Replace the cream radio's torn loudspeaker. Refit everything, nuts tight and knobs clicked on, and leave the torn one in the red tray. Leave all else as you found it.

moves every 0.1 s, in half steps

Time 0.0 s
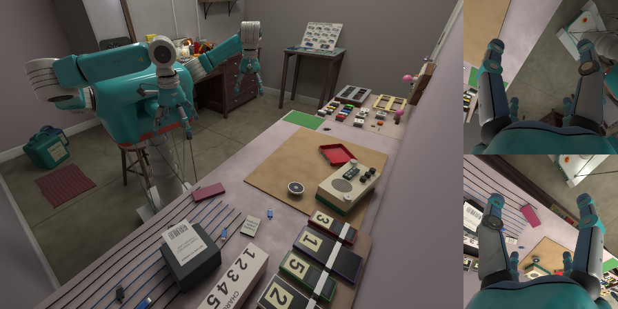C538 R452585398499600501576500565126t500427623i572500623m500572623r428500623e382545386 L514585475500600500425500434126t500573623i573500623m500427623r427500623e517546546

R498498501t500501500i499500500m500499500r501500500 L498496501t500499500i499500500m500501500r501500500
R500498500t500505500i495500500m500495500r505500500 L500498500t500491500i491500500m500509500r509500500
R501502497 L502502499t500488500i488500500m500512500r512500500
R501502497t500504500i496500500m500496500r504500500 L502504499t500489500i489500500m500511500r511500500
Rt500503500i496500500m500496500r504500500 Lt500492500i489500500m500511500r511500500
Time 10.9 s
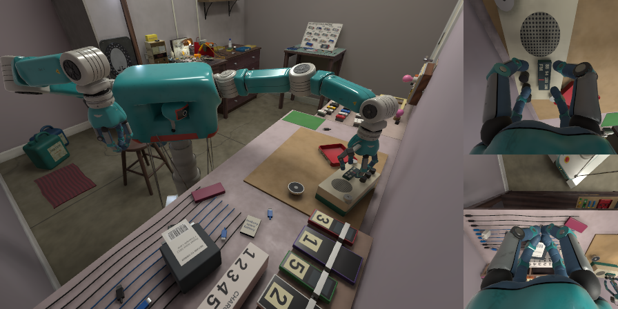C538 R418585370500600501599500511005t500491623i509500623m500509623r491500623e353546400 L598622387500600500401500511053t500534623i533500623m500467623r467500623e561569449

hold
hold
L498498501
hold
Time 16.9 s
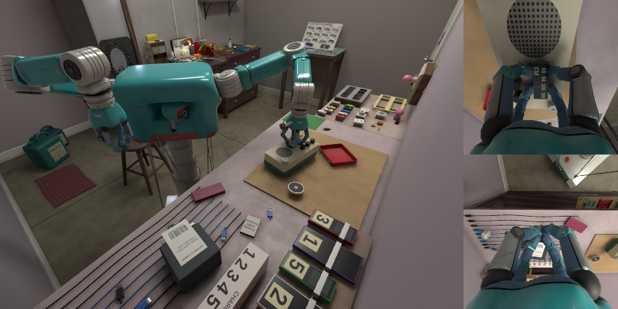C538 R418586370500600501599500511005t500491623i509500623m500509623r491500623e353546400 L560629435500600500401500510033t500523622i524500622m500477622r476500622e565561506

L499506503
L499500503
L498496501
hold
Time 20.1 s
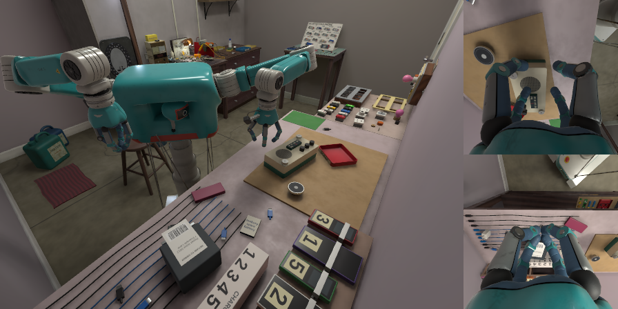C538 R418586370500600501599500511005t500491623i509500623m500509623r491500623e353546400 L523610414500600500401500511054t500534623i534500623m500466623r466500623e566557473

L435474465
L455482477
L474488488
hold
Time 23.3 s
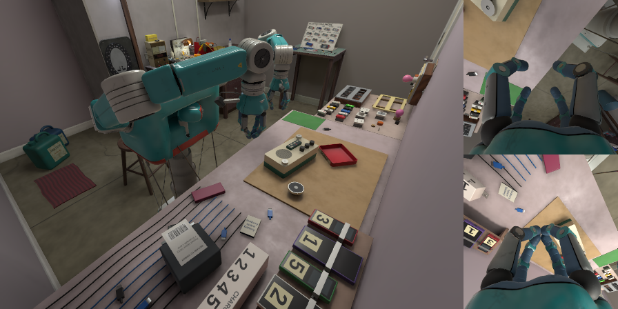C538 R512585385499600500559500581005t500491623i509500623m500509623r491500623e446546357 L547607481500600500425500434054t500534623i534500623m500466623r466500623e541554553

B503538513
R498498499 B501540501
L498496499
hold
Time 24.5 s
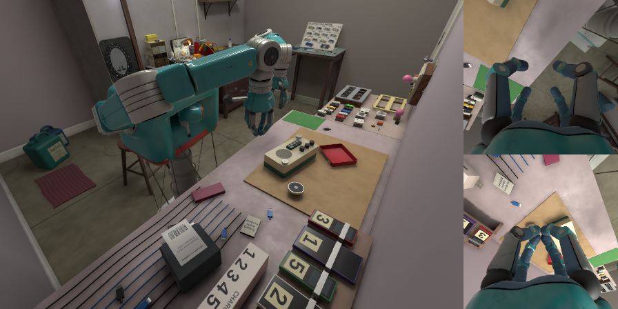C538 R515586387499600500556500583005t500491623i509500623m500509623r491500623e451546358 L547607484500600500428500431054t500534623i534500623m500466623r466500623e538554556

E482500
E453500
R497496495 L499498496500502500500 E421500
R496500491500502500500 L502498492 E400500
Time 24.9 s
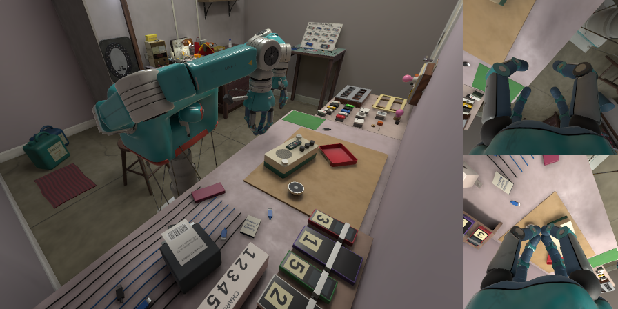C538 R515586387499600500556500583005t500491623i509500623m500509623r491500623e450546358 L547607485500600500428500431054t500534623i534500623m500466623r466500623e538554556

R494496501 L498496500 E400500
R498494508 L496496506 E421500
R502496506500498500500 L498498504500498500500
L499498504
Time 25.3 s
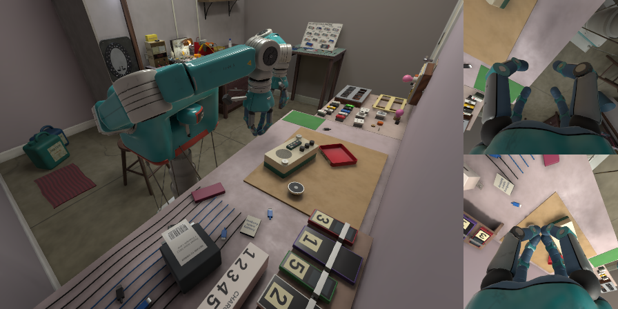C538 R514585387499600500556500583005t500491623i509500623m500509623r491500623e450546357 L547607484500600500427500431054t500534623i534500623m500466623r466500623e538554556

hold
hold
hold
hold
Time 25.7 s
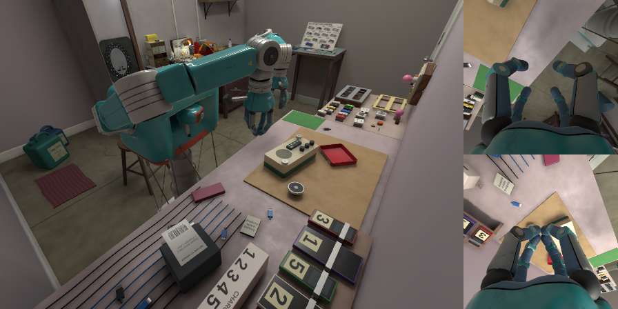C538 R515585387499600500556500583005t500491623i509500623m500509623r491500623e450546358 L547606485500600500428500431054t500534623i534500623m500466623r466500623e538554556

L500498500
R499500504500500498500 L501498496t500494500i494500500m500507499r506500500
R502508510501500494500 L503500489500496500500t500495500i495500500m500505499r505500500
R506518517503500487500 L510502475500490500500t500488496i483500495m500518494r517500495
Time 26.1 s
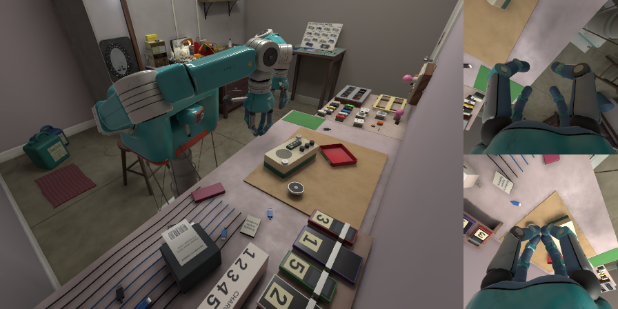C538 R515586388501600500556499583005t500491623i509500623m500509623r491500623e450546357 L547607483500600500428500430046t500530623i530500623m500470623r470500623e539554555

R510528531505502480500 L518504456500484500500t500496500i496500500m500504500r504500500
R515542544505502472500 L526506440500478500500t500497501i497500501m500502501r503500501
R520556555507502463500 L535508424500472498500t500500502i501500502m500499503r499500502
R521564561508502457500 L539510414500468498500t500493497i489500496m500511496r511500496
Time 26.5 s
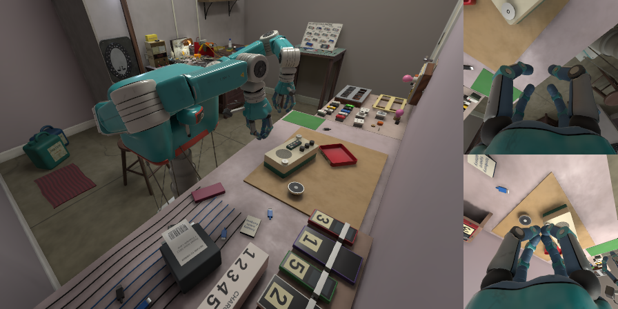C538 R519596397522598504556485582005t500491623i509500623m500509623r491500623e449550353 L553608471500600500440500420035t500524623i524500623m500476623r476500623e545555542

R520566565508502457500e501524487 L539512408500466500500t500499500i499500500m500500501r501500500e525502407
R522566567508500457500e509524496 L541512408498466500500t500492497i490500496m500510496r510500496e518502405
R524562564508500459500 L542510409498466499500t500502502i504500502m500495502r496500502
R527558561507500463500 L540510410500466498500i504500502r496500502
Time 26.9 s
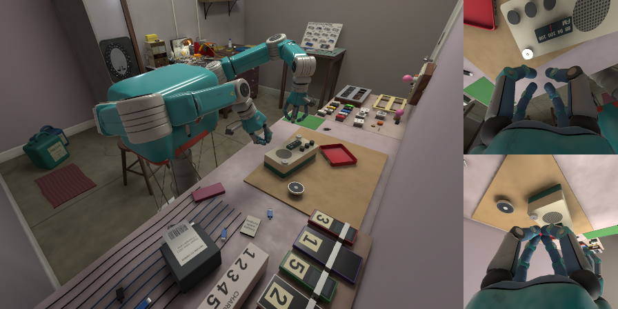C538 R525610410551586508548464580005t500491623i509500623m500509623r491500623e451556352 L563611451499600500463500407022t500519621i517500620m500483621r483500620e549556522

R534550554505500472500 L536514411500468498500
R542542545503500481500 L529516419500470498500m500497501
R550532537503502487500 L516518432500476498500t500501500
R550524529 L503522446500482498500
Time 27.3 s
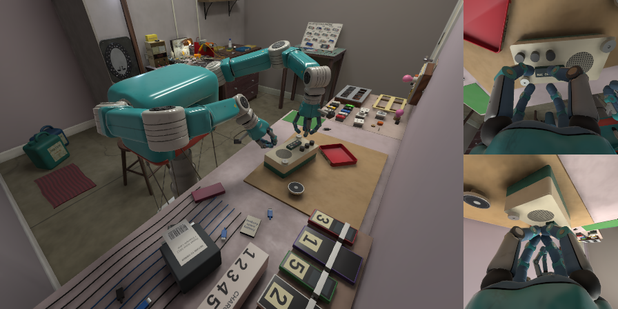C538 R535620420564576510542454578005t500491623i509500623m500509623r491500623e459565357 L569615433500600500484500401032t500523623i523500623m500477623r477500623e549560502

R545516522500500498500 L491522465498490499500
R535510516 L485520479498496500500
R524506513 L485514491500498500500
R514502507 L491508496
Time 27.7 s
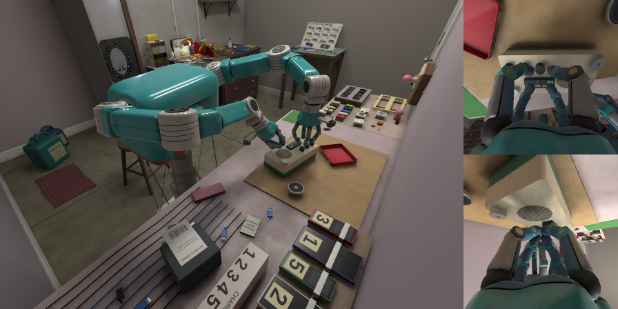C538 R543624424565576510542454578005t500491623i509500623m500509623r491500623e464569363 L567620427500600500489500401032t500523623i523500623m500477623r477500623e548562497

hold
hold
Re500496502
L498496500
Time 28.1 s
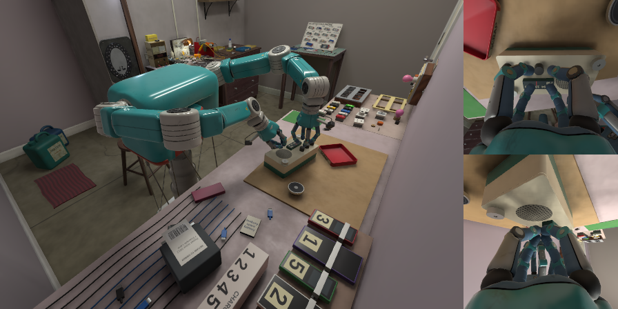C538 R544624424565576510542454578005t500491623i509500623m500509623r491500623e465569364 L567621427500600500489500401032t500523623i523500623m500477623r477500623e548562497

hold
hold
R502504501 L499508504
R505510503 L501522506
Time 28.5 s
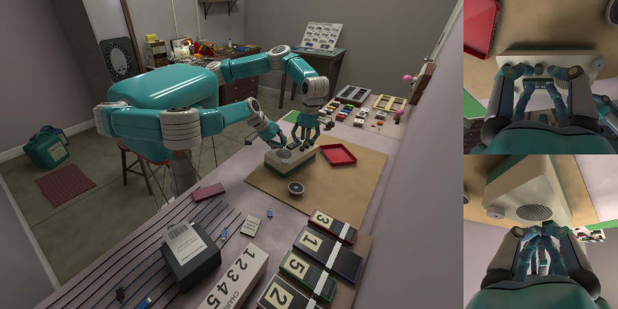C538 R544624424565576510542454578005t500491623i509500623m500509623r491500623e465569364 L567621427500600500489500401032t500523623i523500623m500477623r477500623e548563497

R505518505 L501538506
R505520503 L499544504
R502520501 L499534502
R500518502 L499520502
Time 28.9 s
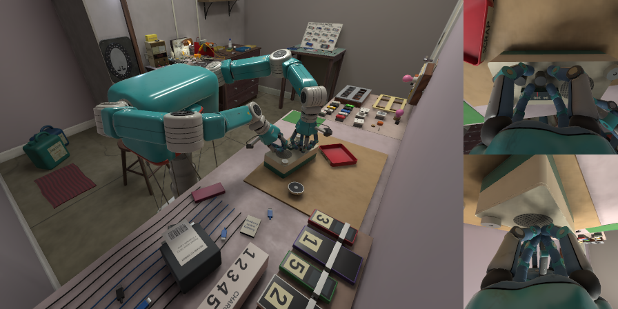C538 R546629424565576510542454578005t500491623i509500623m500509623r491500623e466572365 L567630428500600500489500401032t500523623i523500623m500477623r477500623e550567498

R498512500 L498508500
R498508500
hold
hold
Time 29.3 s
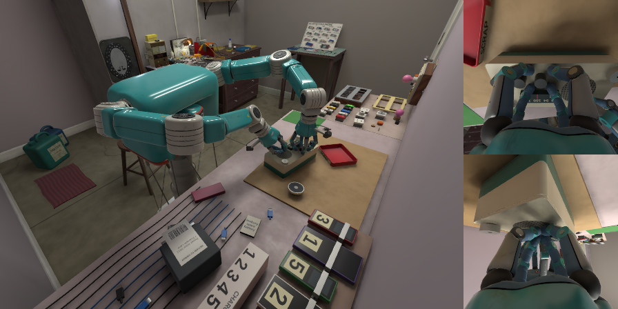C538 R546631424565575510542454578004t500492623i509500623m500509623r491500623e466573365 L567631428500600500489500401032t500523623i523500623m500477623r477500623e550567497

R499506502 L499494502t500496500i496500500m500503500r503500500
R499512502i500500501 L499488502t500488500i489500500m500511500r511500500
R499514502i500500501 Li488500500m500511500r511500500
R498518500m500499500 Lt500494497i491500496m500509496r509500496
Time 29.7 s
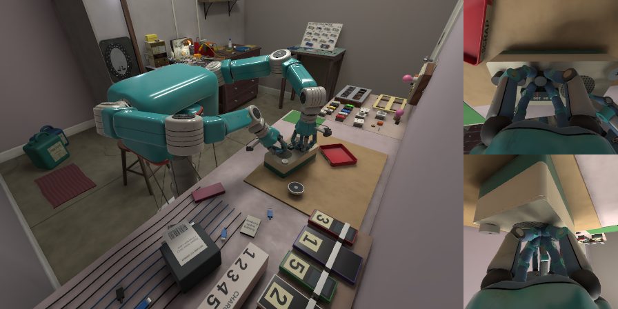C538 R546631425565575510541453578003t500493622i507500622m500509623r491500623e466574365 L567630428500600500489500401018t500515624i516500624m500484623r484500623e550567498

R498520500t500497502i501500502 Lt500483489i475500483m500523484r523500484
R498522500t500496502i502500502 L500496502t500473479i464500468m500534470r534500470
Ri503500502m500499500 L500490500t500471477i462500464m500535468r535500467
R498522500t500495502i504500502 L500486500m500533471r534500470
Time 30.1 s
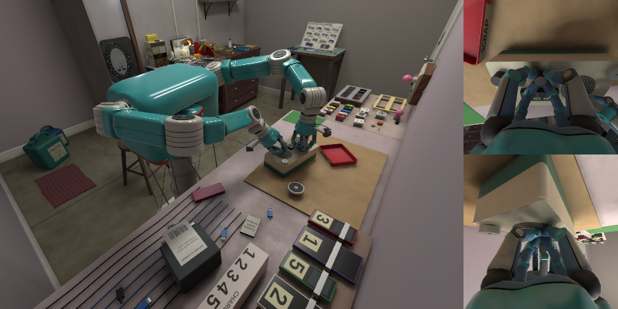C538 R546631425566575510541453578003t500494622i506500622m500510623r491500623e466574365 L567630429500600500489500401012t500514622i515500622m500488620r489500620e550567498

Rt500494503i505500503 L500482500
L502478500r533500471
Rt500493503i506500503 L500484500t500474480i464500468m500530476r530501475
Ri507500503 L500492500t500479486i469501477m501523485r523501484
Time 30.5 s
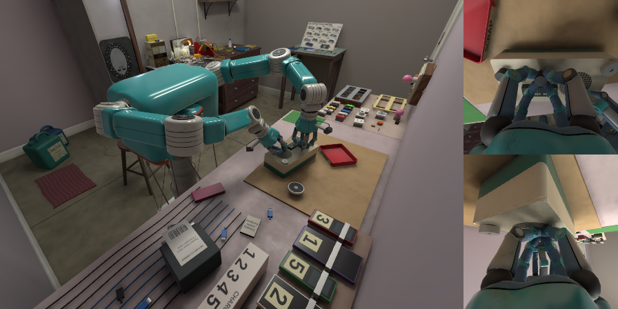C538 R546631425566574510541453578003t500493622i506500622m500510624r491500623e466574365 L567627428500600500489500401012t500514622i515500622m500489620r489500620e549566498

Rt500492504 Li470501478m501522486r522501485
R498522500t500491505i508500504 Li470501478m501522486r522501485
Ri509500504 Li470501478m501522485r522501485
Rt500490505 Li470501477m501522484r522501484
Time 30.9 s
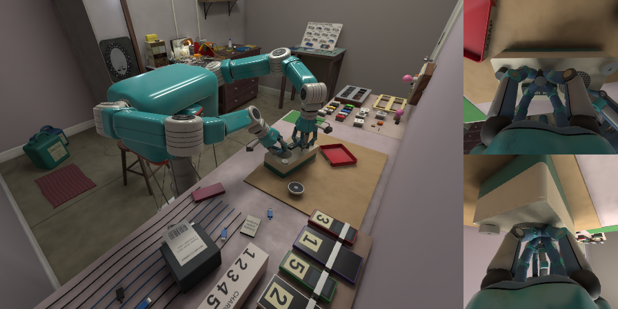C538 R546631425566574510541453578003t500493622i507500622m500510624r491500623e466574365 L567627428500600500489500401012t500515622i515500622m500489620r489500620e549565498

Rt500489505i510500505 Li470502477m501522485r522502484
Li470502477m501522485r522502484
Rt500488505i511500505 L502500501i470502477m501522485r522502485
Ri512500505 L504502501t500478485i469502477m502522486r522502485
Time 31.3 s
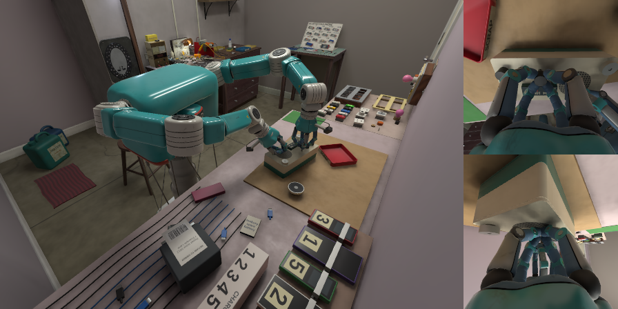C538 R546631425566574510541453578003t500493622i506500622m500510624r491500623e466574365 L567627428500600500489500401012t500515622i515500622m500489620r489500620e549566498

Rt500487505 Li469502477m502521486r522502485
Ri513500505 Li469502477m502521486r522502485
Rt500486506 Li469502476m502522485r522503485
Rt500486506i514500505 Li469503476m502521486r522503485
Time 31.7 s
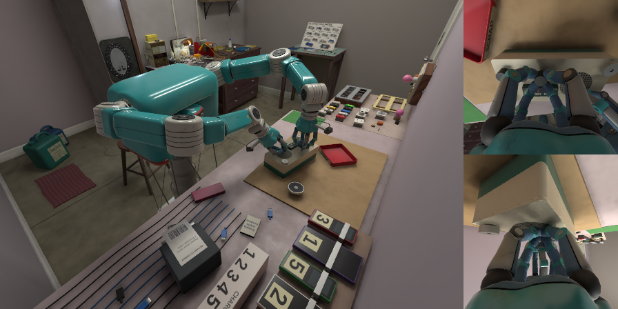C538 R546631425566574510541453578003t500493621i507500622m500510624r491500623e466574365 L567627428500600500489500401012t500515622i515500622m500489620r489500620e549566498

Rt500485507i515500506 L500492500i469503476m502521486r522503485
R498520500t500485506 L502484501i469503476m502521486r522503486
R498518500t500484506i515500506 L509478510i469503476m502521486r521503486
R498514500t500484506i515500506 L519478528i469503475m502521486r522503485
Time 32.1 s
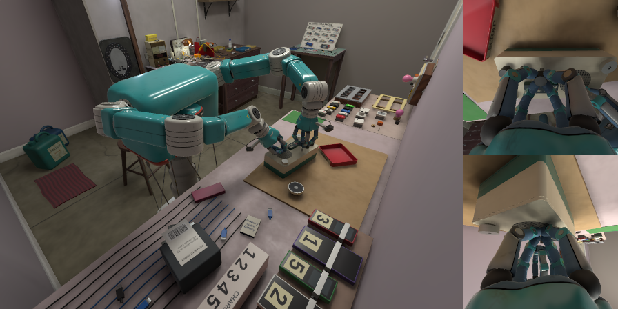C538 R546631425566575510541453578004t500492622i507500622m500510624r491500623e466574365 L568625429500600500489500401012t500515622i515500622m500489620r489500620e549565499

R498510500i516500506e500498502 L535484549500504500500t501478484i469503475m503521486r522503485
R498506499t500485506e500496502 L549494573500506500500t501478484i469503475m503521486r522503485
R498504499t500487506i514500505 L556508585500508500500i469503476m503521487r521504486
Rt500489505i511500504 L558518587500508500500i469503476m503520487r521504486
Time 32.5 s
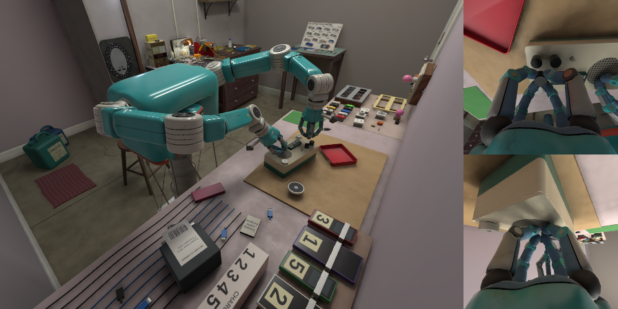C538 R546630425565575510541453578007t500489624i512500625m500509623r491500623e466573365 L577624443500600500486500401012t500515622i515500622m500489620r489500620e551564511

R498506499t500491504i509500503 L554532579500506500500i469503475m503520487r521504486e507514554
Rt500492504i508500503 L546552569500506500500i468503475m503520487r521504486e505518544
Rt500493504i506500503 L533566552i468503475m503520487r521504486
Rt500494503i505500502 L521574534500502500500t501477484i468503474m503520487r521504486
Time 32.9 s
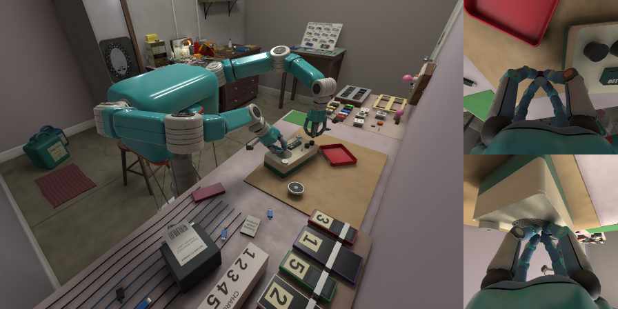C538 R546630425565575510541453578007t500489625i512500625m500509623r491500623e466573365 L587634458500600500481500402012t500515622i515500622m500488620r489500620e553568521

Rt500494502i504500501 L513566518t501477484i468503474m503520487r521504486
Rt500495502i503500501 L504552507t501477484i468504474m503520487r521504486
Rt500496502i502500501 L500532502t501477484i468504474m503520487r521504486
Rt500496502i501500501 L500516500t501477484i468504474m503520488r521504487
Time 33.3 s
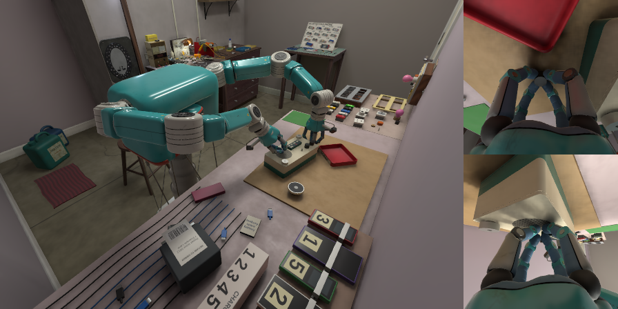C538 R546630425565575510541453578006t500490625i512500625m500509623r491500623e466573365 L589646461500600500481500402012t500514622i515500622m500488620r489500620e554574521

Rt500497501i501500500 L500506500t501477484i468504474m503520488r521504487
Ri501500500 L498504500t501476483i466504472m503521486r522504485
Rt500497501i501500500 Lt501473479i464503467m503525482r526504481
Rt500496501i501500500 Lt501471476i462503462m503528478r529504476
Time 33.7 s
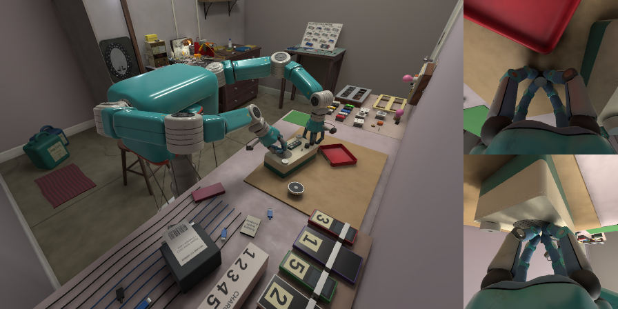C538 R545630424565575510542453578005t500491624i511500624m500509623r491500623e466573365 L589647461500600500481500402012t500514621i515500621m500489620r489500620e554574521

Ri500500499 Lt501470475i461503460m503529477r531504475
Rt500496501 Lt500483489i475502483m502516490r517502489
R499500502t500496501 Lt500500501i500500501m500500501r500500501
R500494502t500496501i499500500 L498500500t500502500i501500500m500498500r498500500
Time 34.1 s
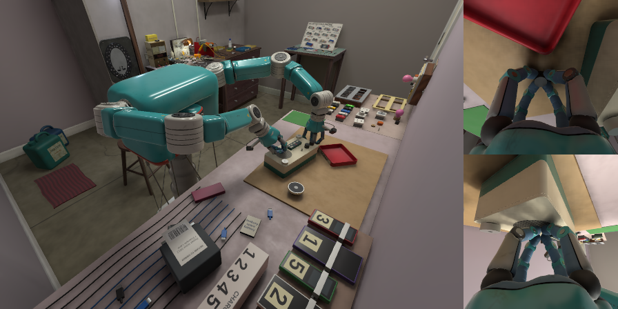C538 R546630424565575510542454578005t500491623i510500623m500509623r491500623e466573365 L589647461500600499481500402013t500515622i515500622m500488620r488500621e554574521

R504490499 Lt500502500i502500500m500497500r497500500
R509488496i498500500 Lt500503500i503500500m500497500r497500500
R517492494t500502500 L498500500t500503500i503500500m500497500r497500500
R521496493t500503499 Lt500503500i503500500
